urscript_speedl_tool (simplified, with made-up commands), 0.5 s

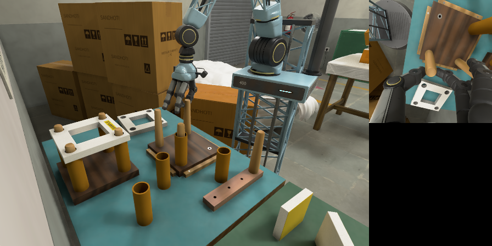R 5 375 909, -1 100 -5, -62 -5 -79, 17, tips 0 -21 175, 30 95 176, 0 19 177, -30 105 172. Base. Camera 1453, 0 47 88, 100 0 0

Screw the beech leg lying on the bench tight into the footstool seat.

speedl(in_tool([0.006, -0.010, 0.000, -0.03, -0.06, 1.22]), a=5)
rq_move(252)
set_thumb([0.000, 0.000, 0.000])
set_index([0.000, 0.000, 0.000])
set_middle([0.000, 0.000, 0.000])
set_ring([0.000, 0.000, 0.000])
set_base([0.000, 0.000, 0.000])
